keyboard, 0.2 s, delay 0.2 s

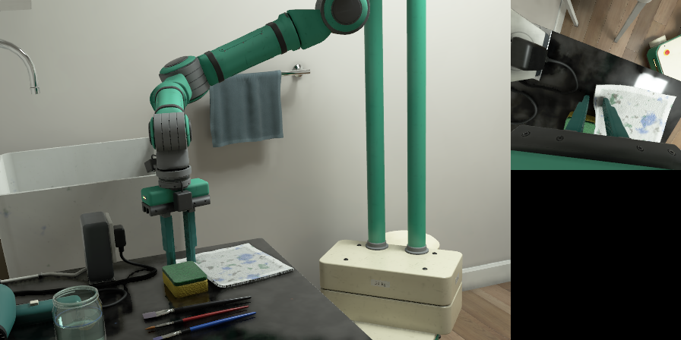R -180 491 1270, 0 100 0, 86 0 50, 32. Camera 1247, -1 23 97, 100 6 0

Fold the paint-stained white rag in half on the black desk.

> d4 w2 x16
